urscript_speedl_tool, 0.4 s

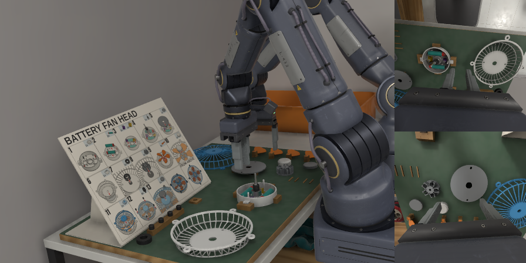R 142 496 1527, 0 100 0, -92 0 40, 94. L 66 429 1201, 0 100 1, -54 1 -84, 26. Base. Camera 590, -3 27 96, 99 11 0

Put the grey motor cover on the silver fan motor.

speedl(in_tool([0.017, 0.052, 0.032, -0.01, 0.00, -0.04]), a=5) # right
rq_move(0) # right
speedl(in_tool([0.047, 0.273, -0.034, 0.00, 0.00, 0.00]), a=5) # left
rq_move(194) # left
set_base([0.000, 0.000, 0.000])
